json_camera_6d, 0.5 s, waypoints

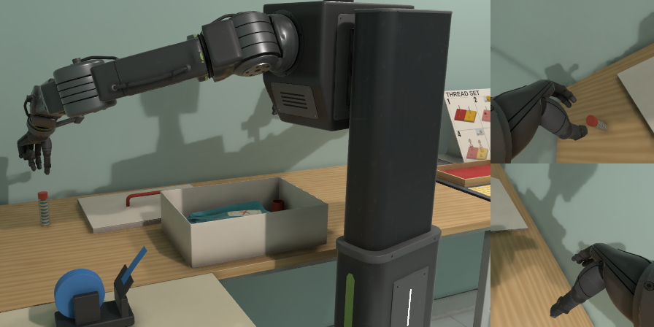R 127 -156 1608, -1 97 25, -74 -17 65, 81, tips 12 -11 103, 17 85 105, 3 89 105, -11 91 102, -23 88 86. L -512 11 1310, 0 97 25, 71 18 -69, 44, tips 13 -11 105, 20 -69 105, 5 -67 105, -9 -34 56, -18 -33 50. Base. Camera 492, 0 -97 -25
{"right": {"position": [0.127, -0.156, 1.608], "rotation": [-0.673, 0.181, -0.717, -0.740, -0.172, 0.651], "gripper": 0.081, "thumb": [0.012, -0.011, 0.103], "index": [0.017, 0.085, 0.105], "middle": [0.003, 0.089, 0.105], "ring": [-0.011, 0.091, 0.102], "little": [-0.023, 0.088, 0.086]}, "left": {"position": [-0.512, 0.011, 1.310], "rotation": [0.708, -0.172, 0.685, 0.707, 0.176, -0.685], "gripper": 0.044, "thumb": [0.013, -0.011, 0.105], "index": [0.020, -0.069, 0.105], "middle": [0.005, -0.067, 0.105], "ring": [-0.009, -0.034, 0.056], "little": [-0.018, -0.033, 0.050]}, "base": [0.000, 0.000, 0.000]}

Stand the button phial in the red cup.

{"right": {"position": [0.127, -0.155, 1.609], "rotation": [-0.673, 0.181, -0.718, -0.740, -0.171, 0.651], "gripper": 0.081, "thumb": [0.013, -0.010, 0.103], "index": [0.018, 0.089, 0.104], "middle": [0.003, 0.090, 0.105], "ring": [-0.011, 0.090, 0.102], "little": [-0.023, 0.088, 0.086]}, "left": {"position": [-0.516, 0.076, 1.328], "rotation": [0.702, -0.174, 0.691, 0.713, 0.174, -0.680], "gripper": 0.039, "thumb": [0.013, -0.013, 0.105], "index": [0.020, -0.065, 0.105], "middle": [0.005, -0.065, 0.105], "ring": [-0.008, -0.034, 0.056], "little": [-0.018, -0.033, 0.049]}, "base": [0.000, 0.000, 0.000]}
